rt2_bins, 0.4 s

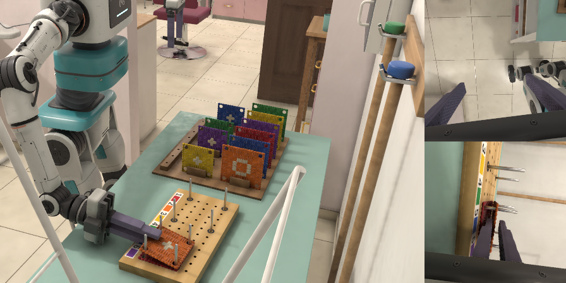R 435 -635 54, 98 -11 -16, 15 -3 99, 14. L 241 350 222, 0 0 -100, 0 -100 0, 128. Base. Camera 668 -1453 775, -12 87 -48, 98 17 6

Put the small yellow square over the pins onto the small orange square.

0 95 137 136 135 134 127 227 128 128 128 128 128 128 0 128 128 128
